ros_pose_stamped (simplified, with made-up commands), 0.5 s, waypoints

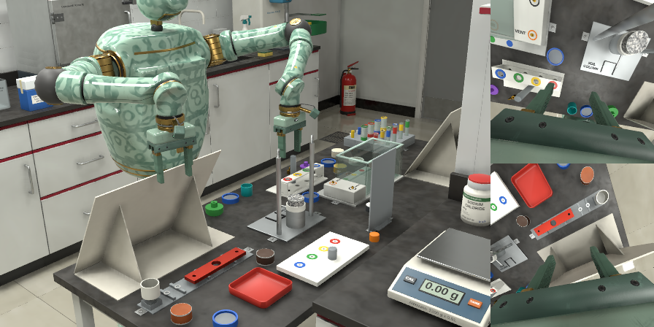R 501 -343 277, 0 0 -100, -25 -97 0, 67. L 459 181 184, 1 -1 -100, 0 -100 1, 68. Base. Camera 1520 -1208 794, -63 69 -35, 75 66 -3
right_pose: {position: {x: 0.5011, y: -0.3428, z: 0.2771}, orientation: {x: -0.992, y: 0.127, z: -0.001, w: 0.002}}
right_gripper: {position: 0.0667}
left_pose: {position: {x: 0.4591, y: 0.1813, z: 0.1836}, orientation: {x: 1.000, y: 0.001, z: 0.005, w: 0.004}}
left_gripper: {position: 0.0681}
base: {forward: 0.0000, left: 0.0000, turn_left: 0.000}

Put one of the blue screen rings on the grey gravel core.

right_pose: {position: {x: 0.5017, y: -0.3424, z: 0.2775}, orientation: {x: -0.992, y: 0.127, z: -0.002, w: 0.001}}
left_pose: {position: {x: 0.4122, y: 0.3646, z: 0.1450}, orientation: {x: 1.000, y: 0.001, z: 0.001, w: 0.001}}
left_gripper: {position: 0.0711}
base: {forward: 0.0000, left: -0.0001, turn_left: 0.000}
